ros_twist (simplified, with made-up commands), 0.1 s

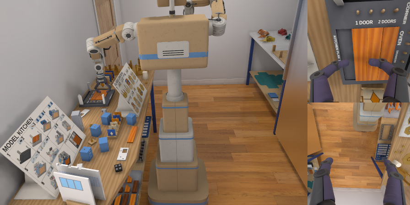R 392 -120 398, 0 0 -100, 0 100 0, 126, tips 0 -74 146, 0 74 147. L 216 593 49, 0 1 -100, -1 100 1, 43, tips 0 30 130, 0 -30 131. Base. Camera -1588 -20 959, 87 10 -49, 7 -99 -7

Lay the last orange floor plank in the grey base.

right_twist: {linear: {x: -0.004, y: 0.001, z: 0.001}, angular: {x: 0.00, y: 0.00, z: 0.00}}
right_gripper: {position: 0.126}
right_thumb: {thumb_x: 0.000, thumb_y: 0.000, thumb_z: 0.000}
right_index: {index_x: 0.000, index_y: 0.000, index_z: 0.000}
left_twist: {linear: {x: -0.223, y: -0.064, z: 0.126}, angular: {x: 0.02, y: 0.00, z: -0.17}}
left_gripper: {position: 0.044}
left_thumb: {thumb_x: 0.000, thumb_y: 0.000, thumb_z: 0.000}
left_index: {index_x: 0.000, index_y: 0.000, index_z: 0.000}
cmd_vel: {linear: {x: 0.000, y: 0.000}, angular: {z: 0.00}}
